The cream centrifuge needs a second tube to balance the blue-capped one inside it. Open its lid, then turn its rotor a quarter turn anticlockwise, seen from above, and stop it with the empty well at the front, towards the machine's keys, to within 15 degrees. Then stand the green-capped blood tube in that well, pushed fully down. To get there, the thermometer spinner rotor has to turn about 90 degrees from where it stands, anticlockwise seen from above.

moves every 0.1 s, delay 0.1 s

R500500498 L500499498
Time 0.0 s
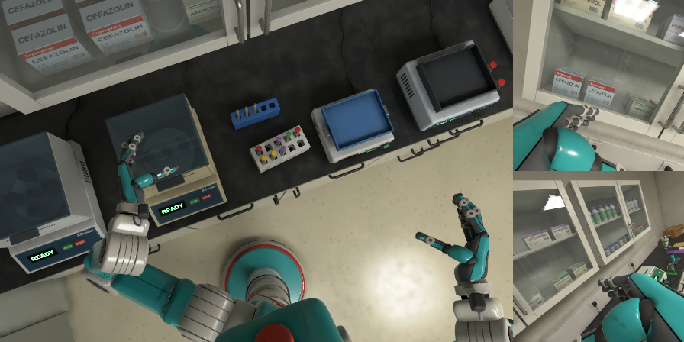C581 R563645255435523572574499567063t510492581i514569582m503570583r492570580l481569568e598680202 L459663282564530571573505432063t510508581i514431582m503430583r492430580l481431568e430702234

hold
Lr500507501l500501501
Li501500500m501500500r500528496l501516505
Li502500500r501542478l504536497
Lm501500500r502534465l505541479
Lm501500500r501516471l503526470
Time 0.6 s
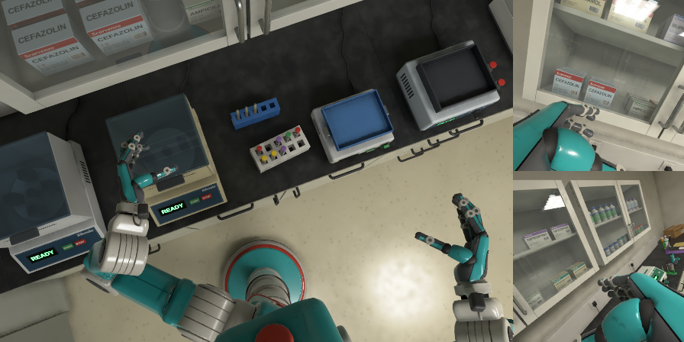C581 R563645255435524572574499567063t510492581i514569582m503570583r492570580l481569568e598680202 L459663282564530571573505432063t510508581i514431582m503430583r492448580l482440571e430702234

Ll501508475
Ll500500490
Lr500500498
R501502498 L501502498l500500499e502504504
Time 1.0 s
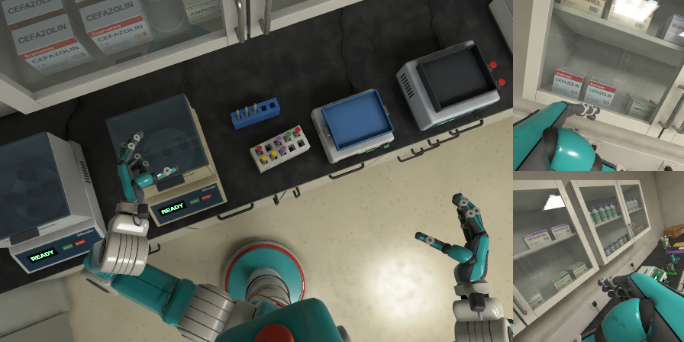C581 R563645255435524572574499567063t510492581i514569582m503570583r492570580l481569568e598680202 L459663282564530571573505432063t510508581i516431582m504430583r493474547l486475542e430702234

R501509498e502507496 L501509498e505513510
R501518499e502515494 L500518499r500500499e508523513
R500524499e503521494 L500524499r500500499l500500499e510530513
R500526498e502522494 L500526498r500500499e511531512
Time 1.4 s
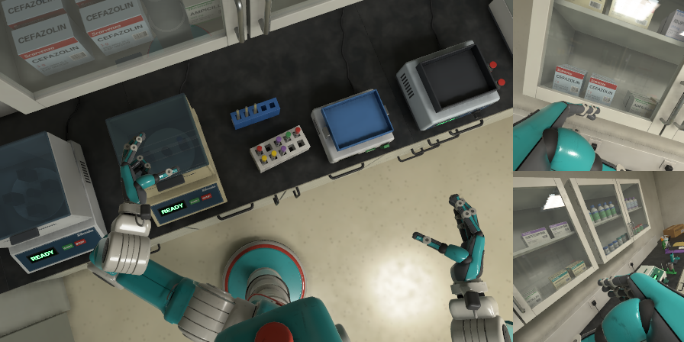C581 R563649255435524573574499567063t510492581i514569582m503570583r492570580l481569568e599684200 L459667282564530571573505432063t510508581i516431582m504430583r493474545l486475541e432707237

R500524497e502521495 L500524498r500500499e509528511
R500522497e501521497 L500522498l500500499e508525511
R500517498e500518501 L500517498e506519512
R500509498e500512502 L500509498e504511512
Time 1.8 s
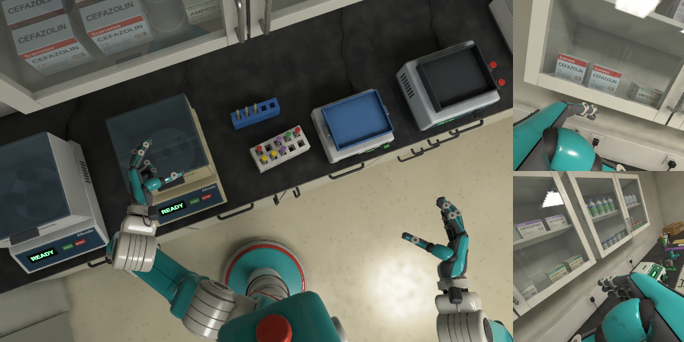C581 R563658255435524572574499567063t510492581i514569582m503570583r492570580l481569568e600692198 L460677282564530571573505432063t510508581i516431582m504430583r493474544l485475540e436719242

Le502503508
hold
R500500498
hold
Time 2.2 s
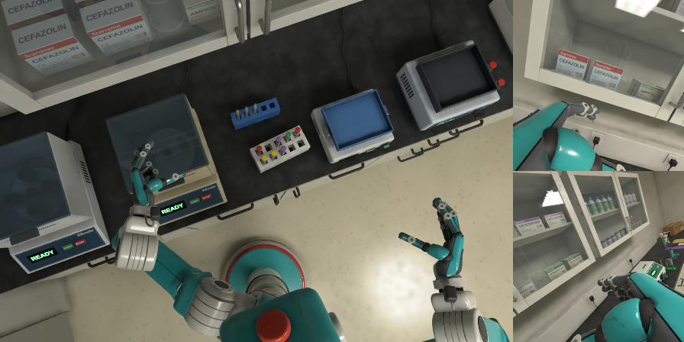C581 R563662255435524572574499567063t510492581i514569582m503570583r492570580l481569568e600695199 L459680282564530571573505432063t510508581i516431582m504430583r493474544l485475539e438722245

hold
L494512504501500506500e503514491
L486525510502500512500e508528483
L479535516503500518500e514537478
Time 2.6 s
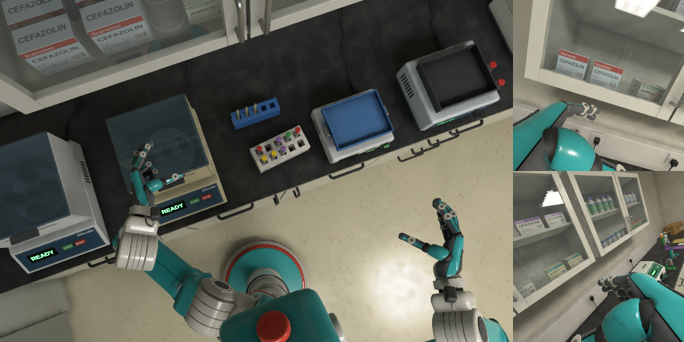C581 R563662255435524572574499567063t510492581i514569582m503570583r492570580l481569568e600695199 L459682283563531571573508432063t510508581i516431582m504430583r493474544l485475539e438724244

L476541519503500521500
L475546518503499523500
L476549515503499524500
L482551507504500526500
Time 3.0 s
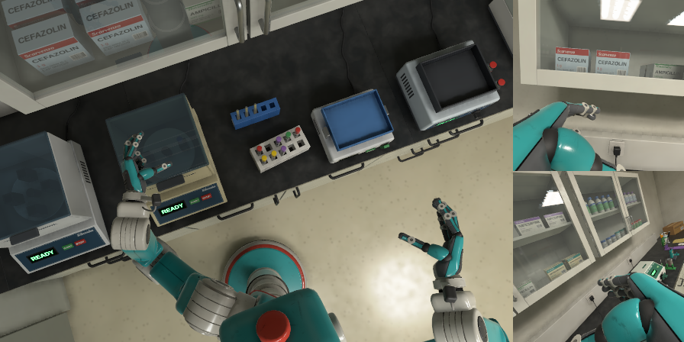C581 R563662255435524572574499567063t510492581i514569582m503570583r492570580l481569568e600695199 L449699291552544573568530433063t510508581i516431582m504430583r493474544l485475539e445739234

L488553498504500527500
L496553487504500526500
L503552478504500525500
L509548469503500523500
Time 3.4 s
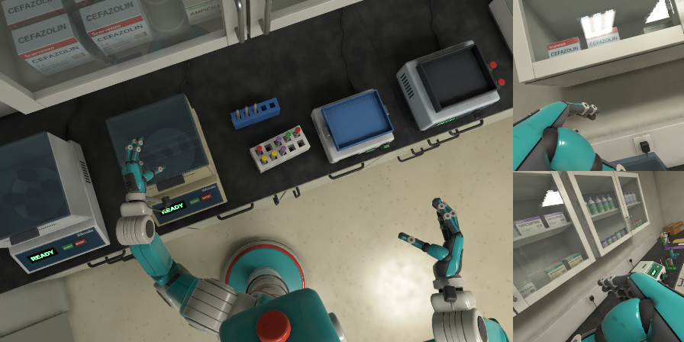C581 R563662255435524572574499567063t510492581i514569582m503570583r492570580l481569568e600695199 L443721291534556576552556435063t510508581i516431582m504430583r493474544l485475539e455749217

L514544464503500521500e522490435
L517541462503500520500e504471430
L517539461504500519500e478451435
L515539460503499518500e461441454
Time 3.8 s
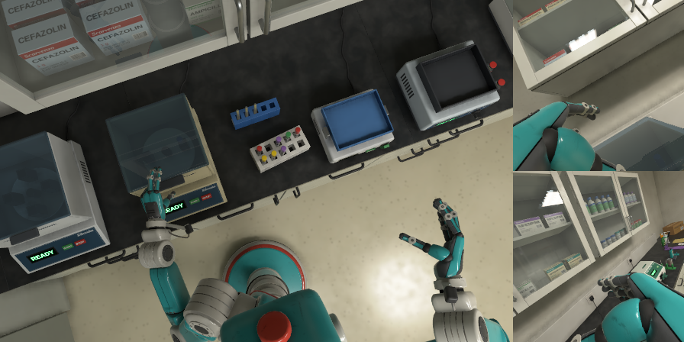C581 R563662255435523572574499567063t510492581i514569582m503570583r492570580l481569568e600695199 L448740278516560579531572439063t510508581i516431582m504430583r493474544l485475539e463745191

L512540460501498516500e465451476
L513532467502500514500e483473490
L510523477502500510500
L506512487501500506500
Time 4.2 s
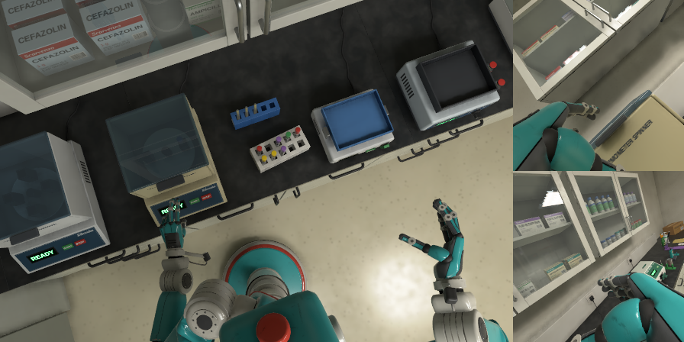C581 R563662254435524572574499567063t510492581i514569582m503570583r492570580l481569568e600695199 L454755263501559581514580442063t510508581i516431582m504430583r493474544l485475539e451726177

hold
hold
hold
hold
hold
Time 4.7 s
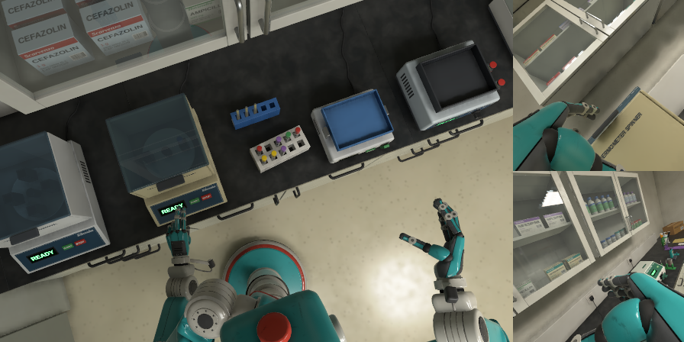C581 R563662255435523572574499567063t510492581i514569582m503570583r492570580l481569568e600695199 L455758260498558581510581442063t510508581i516431582m504430583r493474544l485475539e451725177

hold
L499499499
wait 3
L495511505500501500500
L490523513
L487526520500501499500
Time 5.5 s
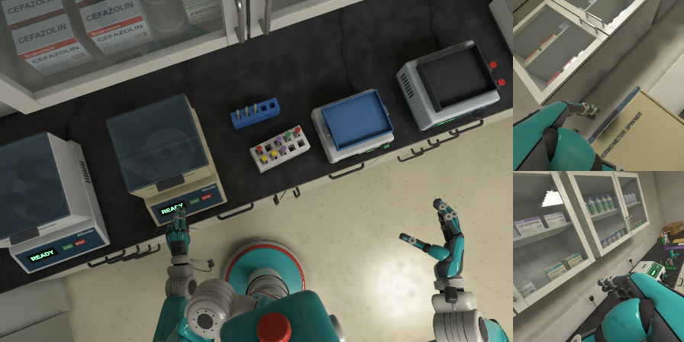C581 R563662254435523572574499567063t510492581i514569582m503570583r492570580l481569568e600695199 L455760260498558581510581442063t510508581i516431582m504430583r493474544l485475539e450726178

L486522524
L487512526
L489502525
L493490516500500501500
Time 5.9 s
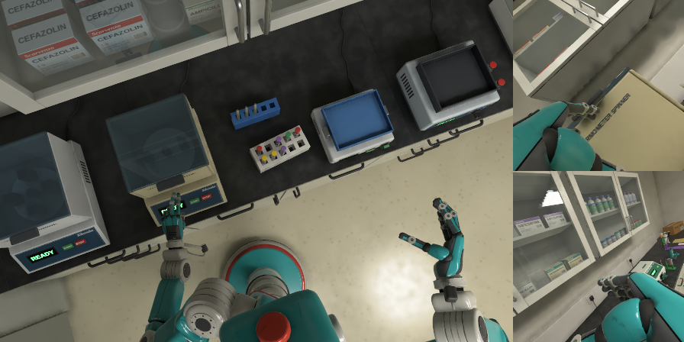C581 R563662255435524572574499567063t510492581i514569582m503570583r492570580l481569568e600695199 L450768270499558581510581442063t510508581i516431582m504430583r493474544l485475539e447734188

L496479507499500502500
L497468503499500503500
L496461504499501504500
L495454507498501505500m499498500
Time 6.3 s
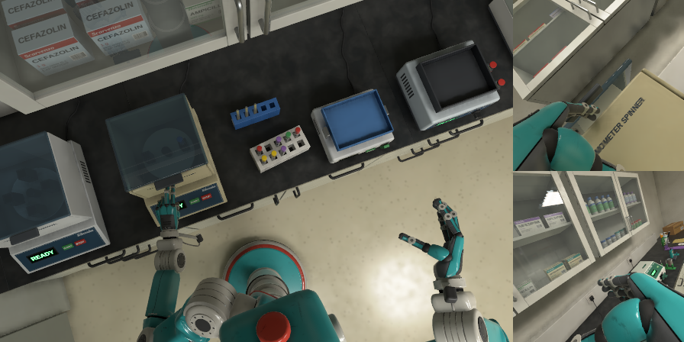C581 R563662255435523572574499567063t510492581i514569582m503570583r492570580l481569568e600695199 L447761275498559581508580441063t510508581i516431582m505432583r493474544l485475539e447734189

L494451512498502507500
L492452518497503507500m499497499
L489455524497502507500m500498499
L485459530497501507500
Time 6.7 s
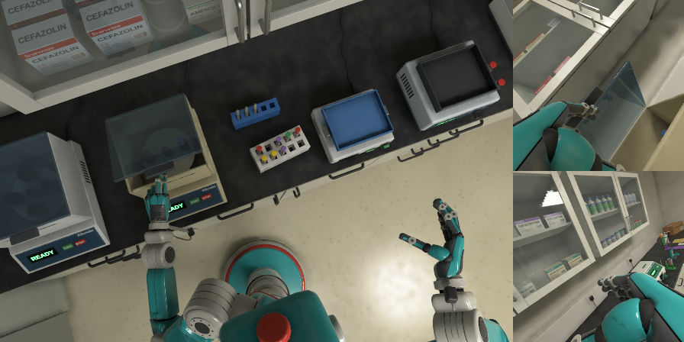C581 R563662255435523572574499567063t510492581i514569582m503570583r492570580l481569568e600695199 L445742280495561579499579439063t510508581i516431582m504431583r493474544l485475539e455741191

L483463534496501507500
L481467538496502507500
L480472541497502507500m500498500
L480478545497502507500
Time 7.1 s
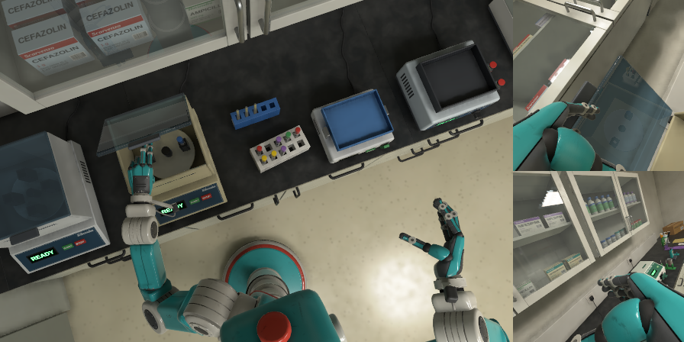C581 R563662255435523572574499567063t510492581i514569582m503570583r492570580l481569568e600695199 L440728292491564576491576435063t510508581i516431582m504430583r493474544l485475539e446743211

L481484546496502508500
L482491545496502508500
L484496541496502507500
L487500532497502505500m500500499
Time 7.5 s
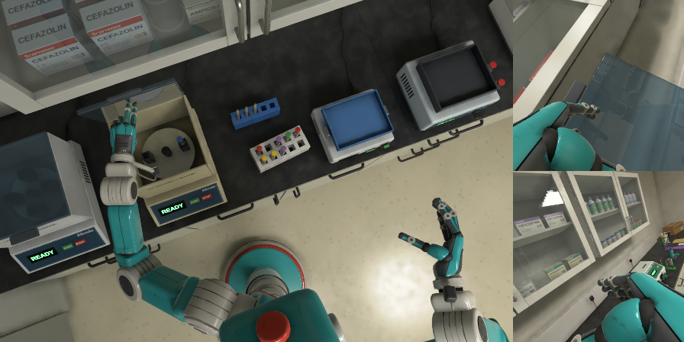C581 R563662255435524572574499567063t510492581i514569582m503570583r492570580l481569568e600695199 L431720314486567573480570432063t510508581i516431582m504429583r493474544l485475539e436732229

L490502523498502504500m500501500
L494501511
L498500502
hold
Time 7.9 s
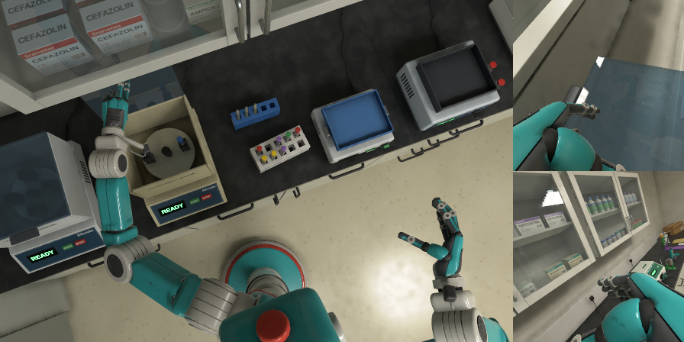C581 R563662255435524572574499567063t510492581i514569582m503570583r492570580l481569568e600695199 L427720325484569571474566430063t510508581i516431582m504430582r493474544l485475539e433722237

hold
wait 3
L501498497
hold
L501499497
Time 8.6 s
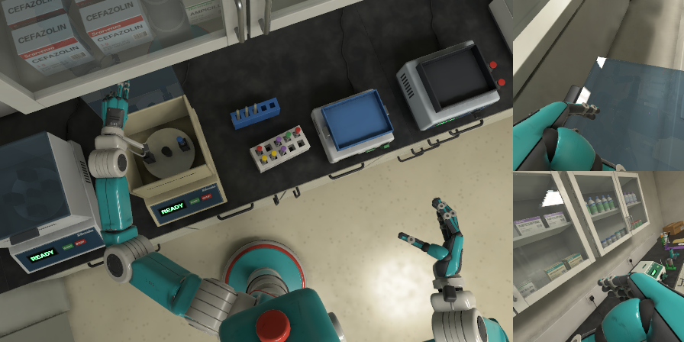C581 R563662255435524572574499567063t510492581i514569582m503570583r492570580l481569568e600695199 L427720325484569571474566430063t510508581i516431582m504430583r493474544l485475539e433723237

hold
hold
L501499498
L505501493497500498500t500487501i500513501m500512500l501500500
L510504484491501494500
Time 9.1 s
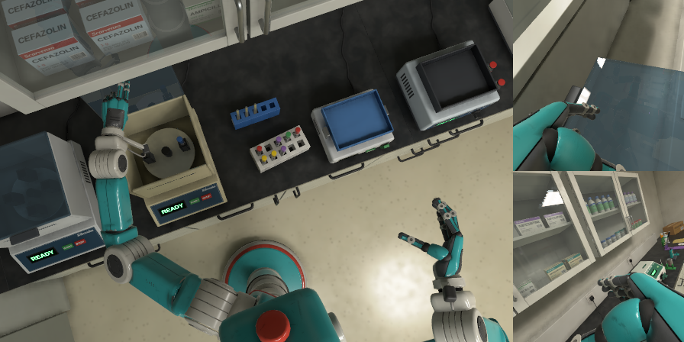C581 R563662255435524572574499567063t510492581i514569582m503570583r492570580l481569568e600695199 L427720324484569571474566430063t510508581i516431582m504430583r493474544l485475539e433723237

L516510475484501491500t500491500i500506500m500508500
L520515470478502489500t500490500i499503500m500504500r500500499
L519522471475503488500t500499500i500501500
L516530477473504489500m500502500
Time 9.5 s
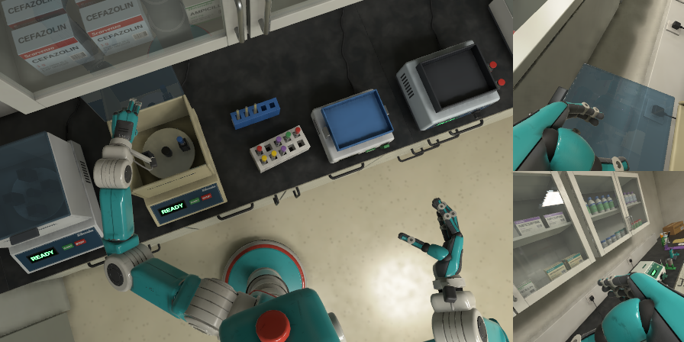C581 R563662255435524572574499567063t510492581i514569582m503570583r492570580l481569568e600695198 L434726314495586552480550416042t510493582i515442583m504441583r493474544l486474539e433725233

L511539485472505491500
L506547493472507493500
L502551497473507495500
L501553498476506496500
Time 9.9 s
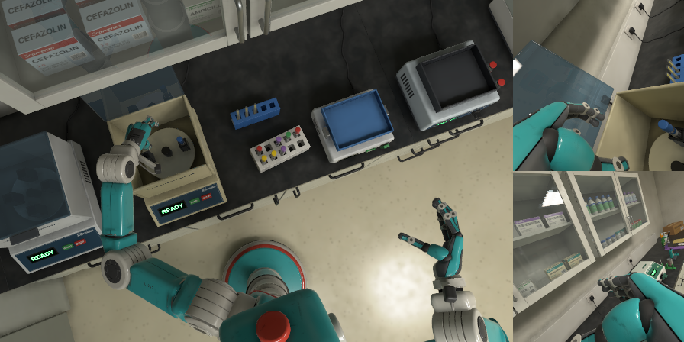C581 R563662255435524572574499567063t510492581i514569582m503570583r492570580l481569568e600695199 L438744308509599514477516404042t510495582i516443583m504443583r493474543l486475539e432723234

L500552498482504498500
L499550498490503499500
L500545498
L501535498
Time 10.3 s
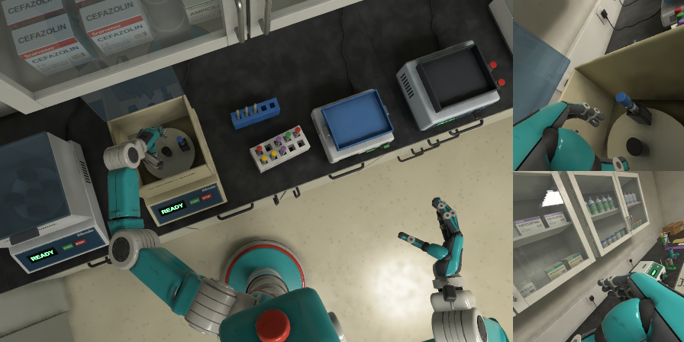C581 R563662255435524572574499567063t510492581i514569582m503570583r492570580l481569568e600695199 L437765308512599491472495404042t510495582i516443583m504443583r493474543l486475539e436722242

L501523497500500500500
L501510498
hold
L501499498
